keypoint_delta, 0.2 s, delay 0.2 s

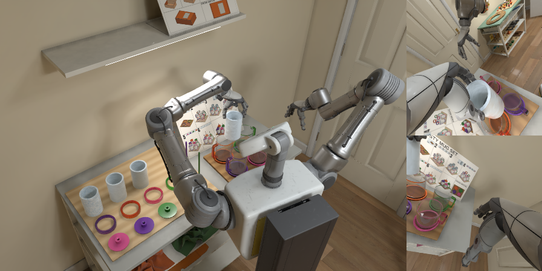R 471 1050 1362, 0 100 0, -42 0 91, 104, tips 9 -10 133, 25 112 135, 7 113 135, -11 113 131. L 156 985 1322, -1 100 -1, -96 -1 -28, 75, tips 11 -5 134, 26 -96 136, 7 -96 135, -11 -47 60. Base. Camera 1320, 0 64 76, 100 -1 0

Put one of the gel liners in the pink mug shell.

R500500500 L598516516518502504487500503t499473498i499514500m500514499r500501500 B500500500
